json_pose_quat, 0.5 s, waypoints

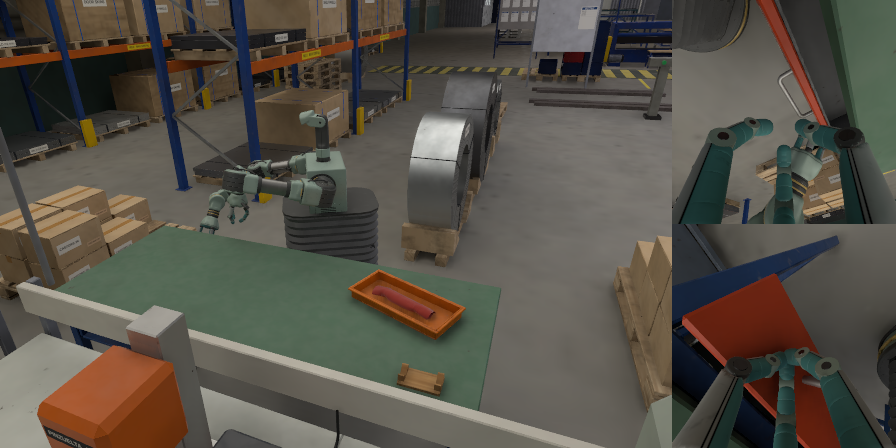R 646 -93 735, 30 56 -77, -95 8 -32, 0, tips 0 -3 144, 7 4 147, -3 6 147. L 460 -31 894, 21 -12 -97, 47 88 0, 30, tips 0 23 147, 20 -12 147, -20 -11 147. Base. Camera 121 2012 1814, -6 -90 -43, -100 9 -3
{"right": {"position": [0.646, -0.093, 0.735], "rotation": [0.326, -0.673, 0.658, 0.093], "gripper": 0.000, "thumb": [0.000, -0.003, 0.144], "index": [0.007, 0.004, 0.147], "middle": [-0.003, 0.006, 0.147]}, "left": {"position": [0.460, -0.031, 0.894], "rotation": [0.118, 0.240, 0.963, -0.031], "gripper": 0.030, "thumb": [0.000, 0.023, 0.147], "index": [0.020, -0.012, 0.147], "middle": [-0.020, -0.011, 0.147]}, "base": [0.000, 0.000, 0.000]}

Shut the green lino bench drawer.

{"right": {"position": [0.675, -0.041, 0.736], "rotation": [0.330, -0.672, 0.657, 0.091], "gripper": 0.037, "thumb": [0.000, 0.017, 0.129], "index": [-0.026, -0.015, 0.117], "middle": [0.028, -0.016, 0.117]}, "left": {"index": [0.020, -0.011, 0.147], "middle": [-0.020, -0.011, 0.146]}}
